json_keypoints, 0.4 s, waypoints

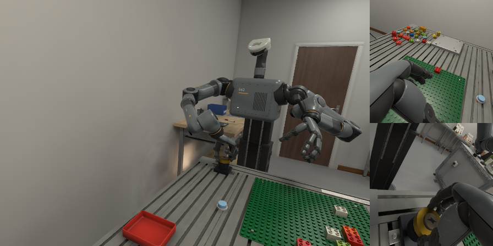R 494 21 65, -1 2 -100, -81 58 2, 49, tips 17 15 124, 27 81 125, 6 79 125, -13 40 59. L 511 291 202, 44 -51 -73, -65 -75 13, 96, tips 17 13 122, 29 -106 123, 6 -107 125, -18 -107 121. Base. Camera 1311 360 426, -79 -56 -23, -59 81 6
{"right": {"points": [496.0, 19.4, 185.3, 522.2, 1.4, 64.6, 466.2, 41.5, 66.1], "thumb": [17.0, 14.7, 123.6], "index": [26.7, 81.1, 124.8], "middle": [5.6, 79.1, 124.5], "ring": [-13.3, 40.4, 58.5]}, "left": {"points": [458.0, 352.9, 289.7, 473.6, 247.8, 209.2, 549.0, 334.6, 194.1], "thumb": [16.9, 12.7, 122.0], "index": [29.1, -106.0, 123.5], "middle": [5.6, -106.9, 124.6], "ring": [-18.0, -107.0, 121.0]}, "base": [0.0, 0.0, 0.000]}

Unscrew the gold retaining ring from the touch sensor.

{"right": {"points": [495.0, 20.5, 182.6, 520.0, 26.7, 62.3, 467.5, 14.5, 62.9], "thumb": [18.0, 35.9, 120.0], "index": [25.7, 67.1, 123.2], "middle": [5.6, 69.1, 121.9], "ring": [-13.3, 41.8, 57.1]}, "left": {"index": [29.1, -105.9, 123.5]}}
